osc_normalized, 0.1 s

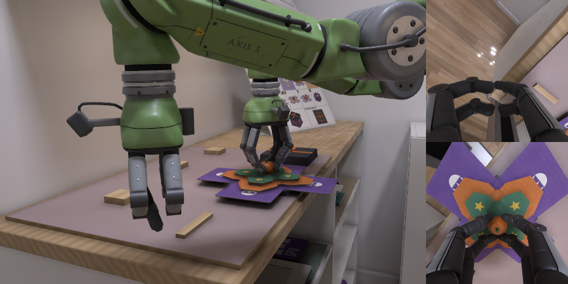R 373 28 916, 0 -2 -100, 71 71 -2, 13, tips 20 -13 147, 18 16 146, -18 8 144, -18 -6 144. L 372 452 945, 0 0 -100, 60 -80 0, 0, tips 0 1 146, 18 -12 109, -18 -11 108, -18 11 108. Base. Camera 111 828 1124, 43 -88 -18, -90 -43 -2

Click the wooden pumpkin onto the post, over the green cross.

[0.000, 0.000, 0.000, 0.000, 0.000, 0.000, 0.79, 0.000, -0.014, 0.000, 0.000, 0.013, 0.000, 0.000, 0.013, 0.000, 0.000, -0.013, 0.000, 0.012, -0.086, 0.017, -0.001, 0.000, -0.041, 1.00, 0.000, 0.000, 0.000, 0.000, 0.000, 0.000, 0.000, 0.000, 0.000, 0.000, 0.000, 0.000, 0.000, 0.000, 0.000]
